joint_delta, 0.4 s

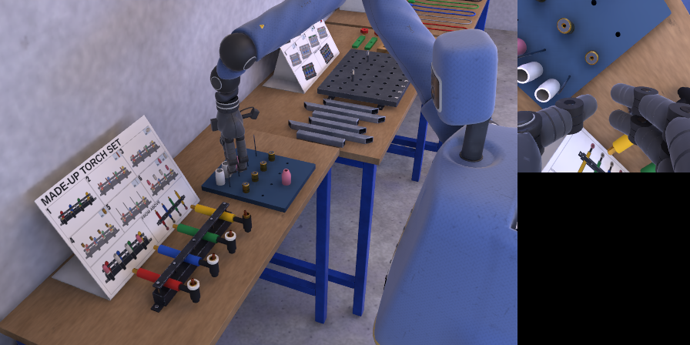R joints 131 26 -116 112 -70 31 32, 680 -71 122, 0 1 -100, -78 62 1, 13, tips 0 -18 177, 15 16 178, -15 17 178. Torso joints 506. Base. Camera -79 963 998, 45 -68 -58, -86 -52 -5

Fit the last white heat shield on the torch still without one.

R512520463479499504729501t500499500i500500500m500500501 B500500500
